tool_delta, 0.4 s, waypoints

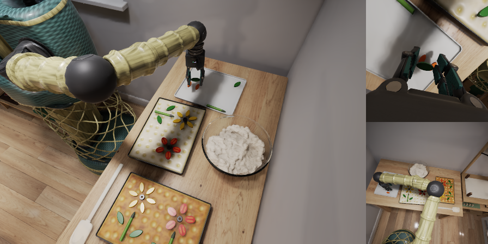R 31 723 731, 1 100 -9, -99 2 11, 44. Camera 802, -3 83 56, 100 4 0

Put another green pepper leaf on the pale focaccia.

R623569509502500467499
